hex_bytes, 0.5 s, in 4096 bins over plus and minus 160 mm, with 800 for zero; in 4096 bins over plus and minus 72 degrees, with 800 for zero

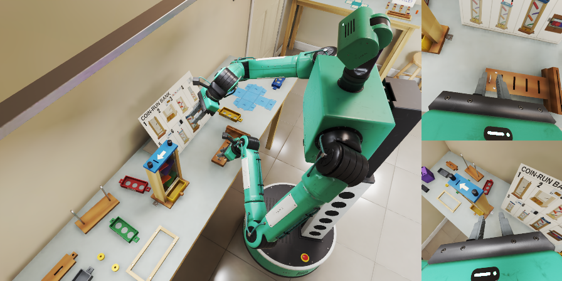R -73 789 757, -61 78 -15, -24 0 97, 33. L 45 1071 780, -55 77 33, 52 0 86, 22. Base. Camera 1936, 0 78 63, 100 1 0

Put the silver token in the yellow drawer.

800800800800800800B417127F79AC800800800CDD800800800
